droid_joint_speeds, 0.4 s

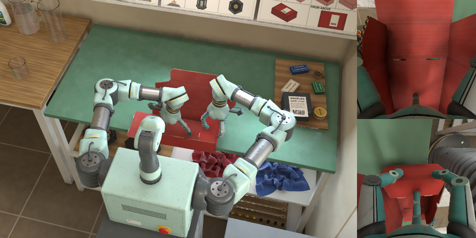R joints 91 31 -90 99 -121 114 59, 483 -136 84, -9 0 -100, -87 48 8, 66, tips 0 -40 147, 34 25 146, -34 21 146. L joints 87 18 -95 99 -140 122 70, 480 93 25, 3 25 -97, 85 50 16, 142, tips 0 110 127, 94 -55 129, -95 -58 128. Torso joints 264. Base. Camera -619 -270 1553, 59 16 -79, 25 -97 -1

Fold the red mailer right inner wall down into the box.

[0.00, 0.00, 0.00, 0.00, 0.00, 0.00, 0.00, 0.52, 0.000, 0.000, 0.000, 0.006, -0.008, 0.000, -0.003, 0.000, 0.000, 0.00, 0.00, 0.00, 0.00, 0.00, 0.00, 0.00, 0.00, 0.000, 0.000, 0.000, 0.002, 0.001, 0.000, -0.003, 0.003, 0.000, 0.001, 0.000, 0.000, 0.000]
